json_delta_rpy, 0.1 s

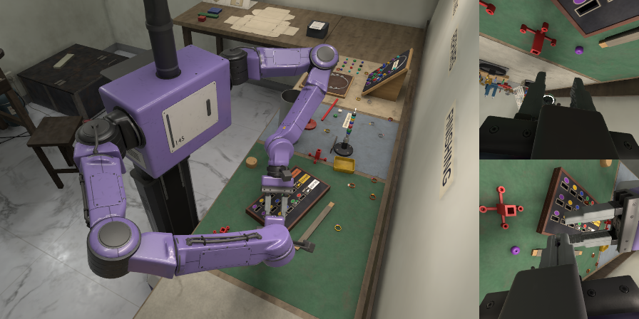R 443 -17 143, -39 57 -72, -42 58 70, 5. L 416 34 118, 40 -56 -72, 79 61 -4, 38. Base. Camera 709 -465 930, -47 54 -70, 76 65 -1

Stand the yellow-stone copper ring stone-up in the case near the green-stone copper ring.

{"right": {"position": {"x": -1.5, "y": 4.4, "z": -2.9}, "rotation": {"roll": -1.0, "pitch": -2.2, "yaw": 1.5}, "grip": 0.00}, "left": {"position": {"x": 9.2, "y": 16.2, "z": -2.3}, "rotation": {"roll": -1.2, "pitch": 5.1, "yaw": 6.0}}}
